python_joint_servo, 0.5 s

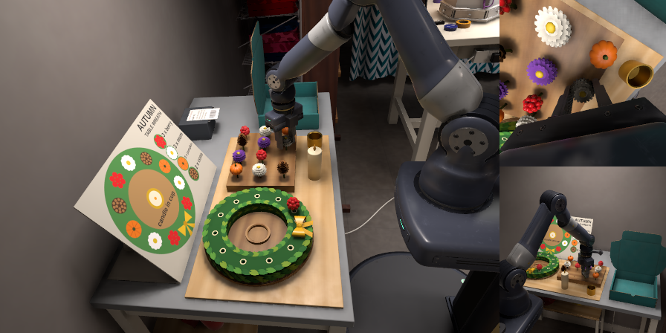R joints 28 47 86 0 47 17, 474 -218 68, -1 0 -100, -70 -71 0, 39. Torso joints 517. Base. Camera 368 629 695, 21 -74 -64, -98 -17 -12
arm.servo_j([0.485, 0.814, 1.507, -0.002, 0.828, 0.298])
arm.gripper.move(0.039)
torso.move(0.517)
base.move(0.000, 0.000, 0.000)

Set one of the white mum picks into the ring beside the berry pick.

arm.servo_j([0.439, 0.643, 1.508, -0.002, 0.997, 0.309])
arm.gripper.move(0.029)
